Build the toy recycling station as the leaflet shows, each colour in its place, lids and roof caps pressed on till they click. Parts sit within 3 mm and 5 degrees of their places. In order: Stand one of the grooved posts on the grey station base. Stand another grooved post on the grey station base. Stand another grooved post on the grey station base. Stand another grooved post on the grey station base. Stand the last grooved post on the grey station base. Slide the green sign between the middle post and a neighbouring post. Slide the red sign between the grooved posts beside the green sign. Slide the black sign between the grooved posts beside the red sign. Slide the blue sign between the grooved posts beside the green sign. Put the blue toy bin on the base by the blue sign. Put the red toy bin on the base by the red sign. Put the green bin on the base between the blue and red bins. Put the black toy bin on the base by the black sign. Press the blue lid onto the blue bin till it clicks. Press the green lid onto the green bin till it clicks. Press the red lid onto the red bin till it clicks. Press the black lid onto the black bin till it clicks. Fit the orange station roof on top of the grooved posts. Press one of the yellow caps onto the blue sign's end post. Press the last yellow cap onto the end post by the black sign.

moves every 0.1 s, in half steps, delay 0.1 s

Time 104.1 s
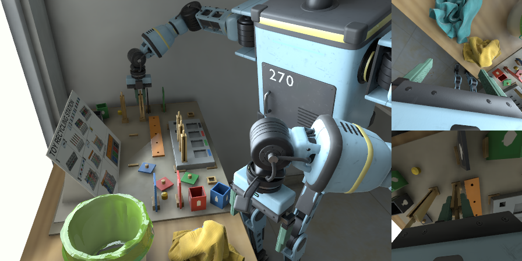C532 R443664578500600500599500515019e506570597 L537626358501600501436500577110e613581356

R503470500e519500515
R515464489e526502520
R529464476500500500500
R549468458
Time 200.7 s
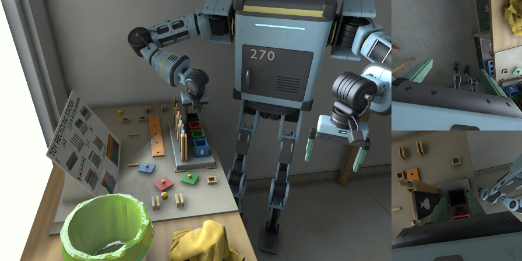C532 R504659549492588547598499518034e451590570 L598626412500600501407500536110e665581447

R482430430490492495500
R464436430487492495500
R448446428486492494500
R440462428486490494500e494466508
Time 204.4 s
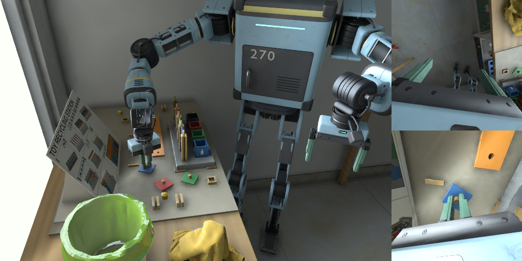C532 R459685482500600500587500549012e456597551 L598626412500600501407500536110e665581446

hold
R501486501
R504466504
R515442505499496499500
R531428510499492499500
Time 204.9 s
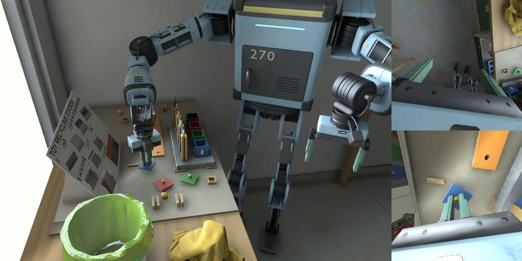C532 R460679483500600500587500550012e454594554 L597626412500600501407500536110e665581446

R543418515499490499500
R553412520499490499500
R556410520499488499500
R557410521499488499500e489462518
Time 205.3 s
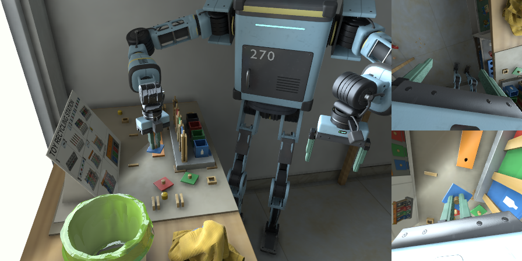C532 R471660487500600498582501557012e451587560 L597626412500600501407500536110e665581446

R560412521499488499500
R564416523499486499500
R572430526501486499500
R585446528503484500500
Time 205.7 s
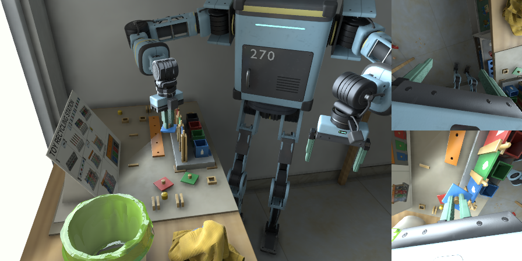C532 R485642492501600497576501565012e450580562 L598626412500600501407500536110e665581447

R591478528503482500500
R589512527503482500500
R580548522503482500500
R564574514503482500500
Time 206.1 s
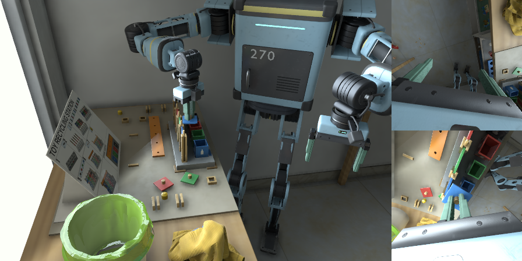C532 R502641497500600498568501574012e451582557 L598626412500600501407500536110e665581447

R545582508503484500500e516538470
R525572504501488499500
R513554502
R506536500500498500500
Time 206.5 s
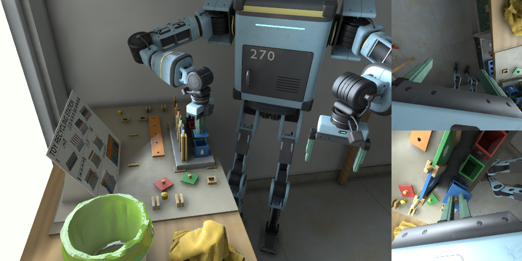C532 R511659499501600500559499581012e455592550 L597626412500600501407500536110e665581446

R501518499
hold
hold
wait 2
R499510499
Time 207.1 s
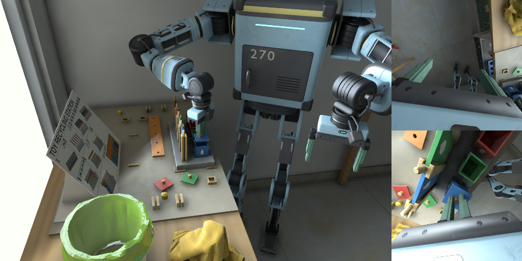C532 R511661499500600500559500581012e455593550 L598626412500600501407500536110e665581447

R497518497
R499520499
R500516500
R500516500
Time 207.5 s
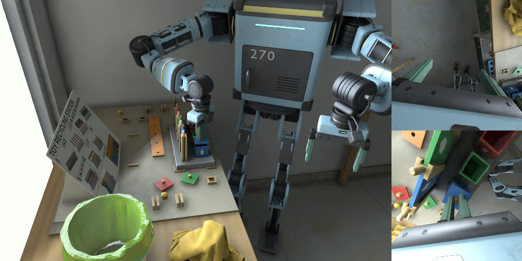C532 R511665499501600500559499581012e456594550 L598626412500600501407500536110e665581447

R500514500
R500514500
R500512500
R500512500
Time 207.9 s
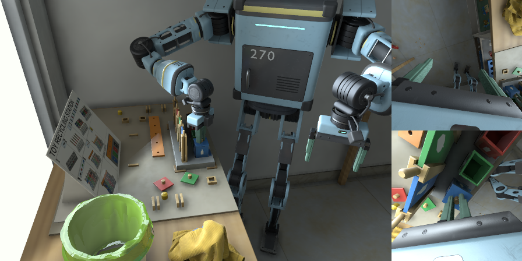C532 R511667499500600500559500581012e456595550 L598626412500600501407500536110e665581447

hold
hold
R500508500
R500506500499500499514
hold
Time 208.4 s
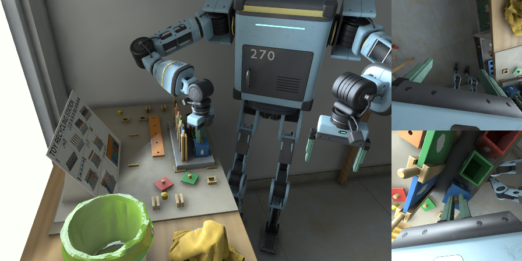C532 R511667499500600500559500581012e456595550 L598627412500600501407500536110e665581447

R499506501
hold
R499502501
R499488501
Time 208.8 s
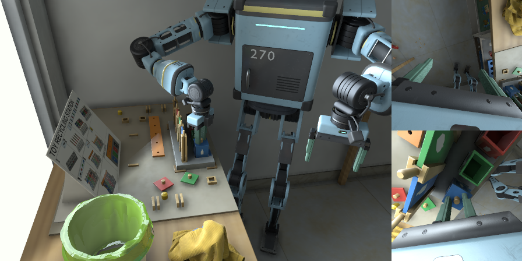C532 R511667499501600499559500581026e456595550 L598626412500600501407500536110e665581447

R497470497500502500508
R498462477501510499500
R494468454503520500500
R485490430503530500500
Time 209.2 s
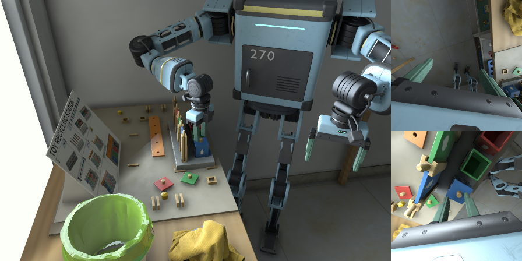C532 R511661495501600500563499578034e456593549 L597626412500600501407500536110e665581446

R479514414500538500500e521506451
R473534411500542500500e526512452
R469546418499540501500
R468550429499536501500
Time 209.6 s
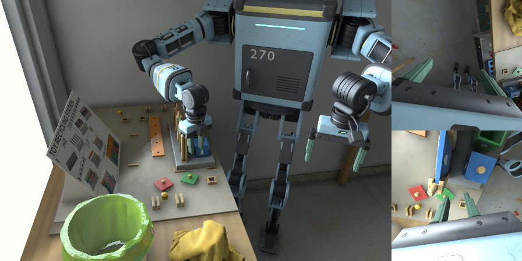C532 R504666475501600500585499553034e462596537 L597626411500600501407500536110e665581447

R474548445499528501500
R485538465499518501500
R492528485499508501500
R496516496
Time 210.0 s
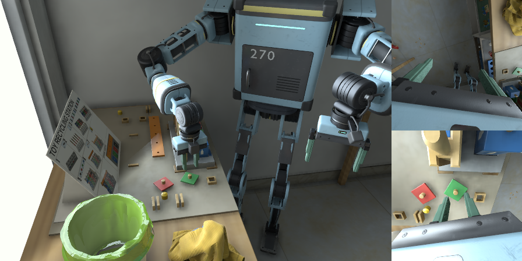C532 R501674467500600500592499540034e466600533 L597626411500600501407500536110e665581447

R499506499
R500502500499500499500
hold
R500500500
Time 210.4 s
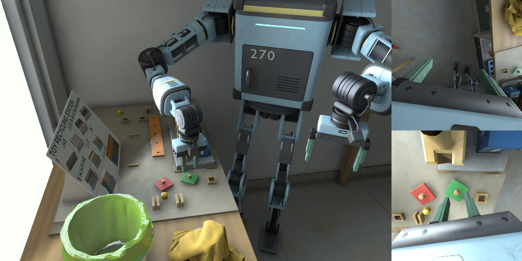C532 R500676466501600500592499540034e466600533 L597626412500600501407500536110e665581447

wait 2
R500512500
R500524500501502501500
R499536501
R497540500
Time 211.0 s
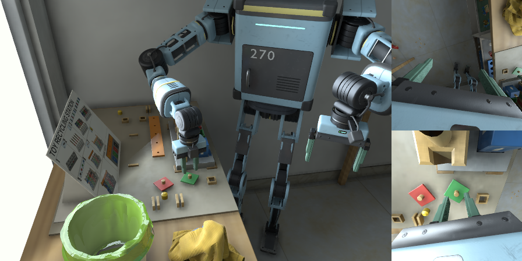C532 R500678466500600500592500539034e467602532 L598626412500600501407500536110e665581447

R500534500
R501522501
R500510500
hold
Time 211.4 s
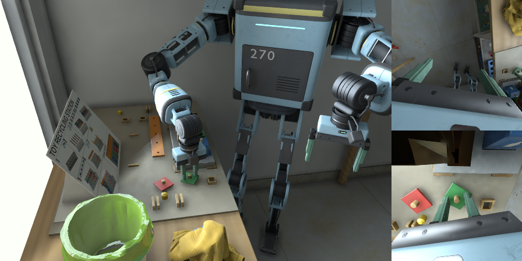C532 R500686467500600500592500539034e469605532 L597626412500600501407500536110e665581447

hold
R500502500500500500466
hold
hold
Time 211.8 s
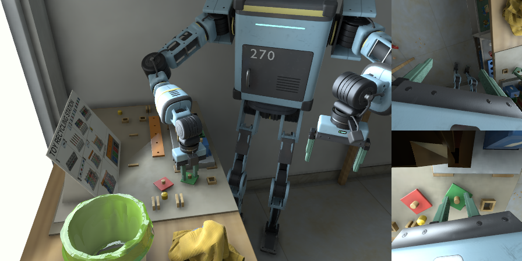C532 R500686466500600500592500539020e469605532 L598626412500600501407500536110e665581447

hold
hold
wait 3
R501486501
R503468506500498500500
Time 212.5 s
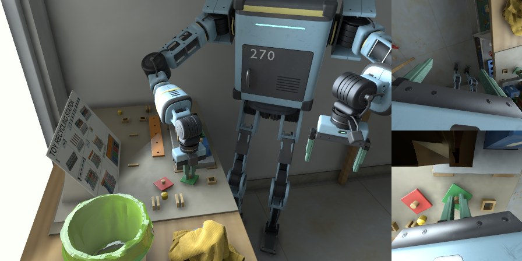C532 R500686466500600500592500539012e469605532 L598626412500600501407500536110e665581447

R512450513500494500500
R521440527500490500500
R531428540499484499500
R533424554500478497500
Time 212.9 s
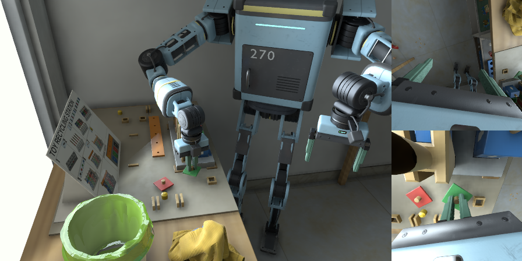C532 R504674471500600499590500544012e464599536 L598626412500600501407500536110e665581447

R528430566501476499500
R519438575501474499500
R513454588501472499500e466468549
R507470597503472500500
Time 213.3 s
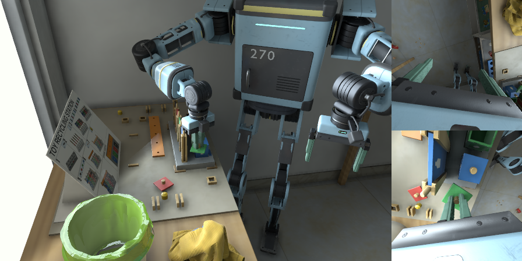C532 R509659486501600499580500561012e457592545 L598626412500600501407500536110e665581447

R501488602501472501500
R498500599500474500500
R494512589500478500500
R494518570501482501500
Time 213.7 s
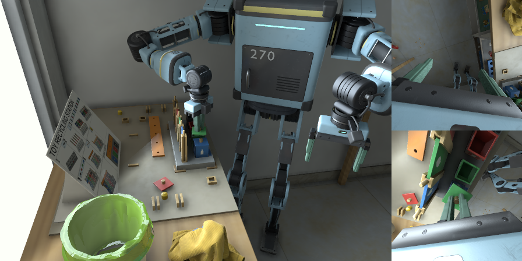C532 R510656505501600499567500574012e453590557 L598626412500600501407500536110e665581446

R496520544501488501500
R499518523501494501500
R498512510
R497506503
